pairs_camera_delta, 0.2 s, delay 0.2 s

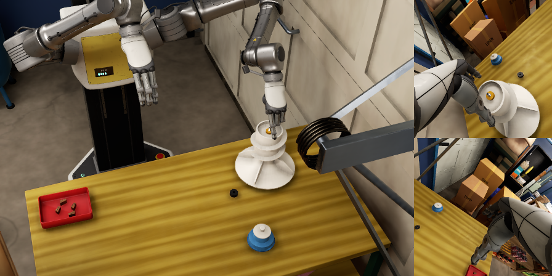R -170 -144 1584, -1 71 71, 33 67 -67, 104, tips 9 -10 133, 25 112 135, 7 113 135, -11 113 131. L 214 -49 1914, 1 71 70, -16 -69 70, 74, tips 9 10 133, 16 -112 134, 7 -47 79, -11 -43 71. Base. Camera 1544, 1 -71 -70

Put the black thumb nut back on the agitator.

R: position x=+0 y=+0 z=+0 rotation rx=+0.0 ry=+0.1 rz=-0.1 | L: position x=-24 y=+8 z=-26 rotation rx=+0.0 ry=-3.1 rz=-2.9 grip=-19 thumb thumb_x=+3 thumb_y=-14 thumb_z=+1 index index_x=+0 index_y=+12 index_z=+1 middle middle_x=+0 middle_y=+0 middle_z=+0 ring ring_x=+0 ring_y=+0 ring_z=+0 | base forward=+0 left=+0 turn_left=+0.0
